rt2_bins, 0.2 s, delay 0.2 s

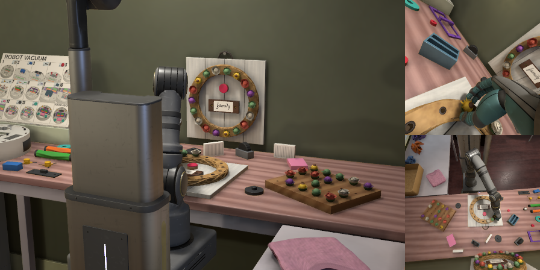R 502 218 835, 0 0 -100, 95 31 0, 25, tips 12 20 105, 20 57 105, 5 58 105. Base. Camera -1166 -683 1381, 88 41 -25, 42 -91 0

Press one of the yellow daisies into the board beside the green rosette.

0 128 127 131 128 128 128 224 128 124 130 129 130 129 129 130 129 128 128 128
